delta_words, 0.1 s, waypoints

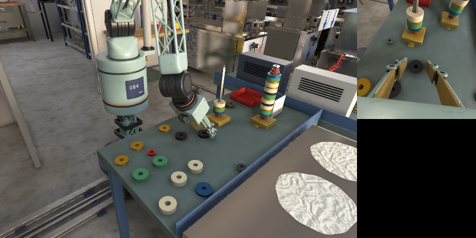R 124 577 859, 38 82 44, 75 1 -66, 69. Camera 609, 1 52 85, 100 -2 0

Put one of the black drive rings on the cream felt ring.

R down 2 tipaway 0
